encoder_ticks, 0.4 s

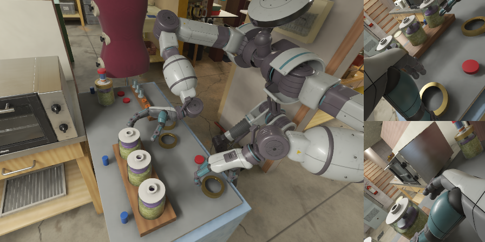R joints 131 7 -123 115 -163 92 23, 725 183 108, 70 63 -33, 67 -75 0, 103, tips 21 -4 153, 34 120 154, 9 120 155. L joints 109 105 -86 136 70 -49 29, 494 442 74, 0 0 -100, -99 17 0, 100, tips 22 2 153, 34 -118 155, 9 -119 154. Torso joints 393. Camera 783 772 673, -27 -71 -64, -96 27 11
3542,2126,650,3356,189,3094,2310,103,21,-4,153,34,120,154,9,120,155,3287,3244,1065,3600,2839,1491,2382,100,22,2,153,34,-118,155,9,-119,154,393

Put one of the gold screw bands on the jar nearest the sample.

3513,2087,653,3255,188,3043,2291,98,21,0,153,34,116,154,9,116,155,3257,3237,1031,3597,2775,1537,2407,96,22,-1,153,34,-116,155,9,-115,154,393
